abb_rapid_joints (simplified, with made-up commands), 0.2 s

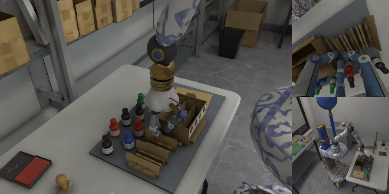R joints -25 44 -1 116 3 20 -22, 431 164 646, 0 0 -100, 74 68 0, 16, tips 0 -16 146, 14 8 146, -14 8 146. Torso joints 412. Base. Camera 90 579 1147, 56 -59 -59, -73 -68 -3
MoveAbsJ [-24.6,44.0,-1.2,116.1,3.0,19.8,-21.6], v10, fine, tool0;
g_MoveTo 16.5;
Set_thumb [0.0,-16.4,146.2];
Set_index [14.0,8.4,146.3];
Set_middle [-13.7,8.3,146.2];
Set_torso [411.7];
Set_base [0.0,0.0,0.0];

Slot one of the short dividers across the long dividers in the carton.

MoveAbsJ [-24.5,46.2,-1.0,115.5,3.0,18.1,-21.7], v80, fine, tool0;
g_MoveTo 13.0;
Set_thumb [0.0,-14.4,145.7];
Set_index [12.0,6.9,145.3];
Set_middle [-11.7,6.8,145.2];
Set_base [-0.1,0.0,0.0];
